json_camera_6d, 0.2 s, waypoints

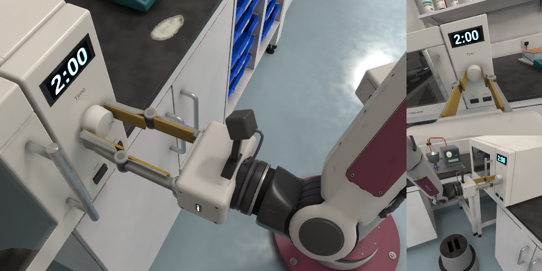R -120 -11 478, -91 -36 23, 42 -76 50, 40. Camera 1472, 1 -55 -84
{"arm": {"position": [-0.120, -0.011, 0.478], "rotation": [0.004, -0.549, -0.836, 0.423, -0.756, 0.499], "gripper": 0.040}}

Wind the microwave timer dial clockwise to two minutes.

{"arm": {"position": [-0.120, -0.009, 0.478], "rotation": [0.000, -0.541, -0.841, 0.423, -0.762, 0.490], "gripper": 0.065}}
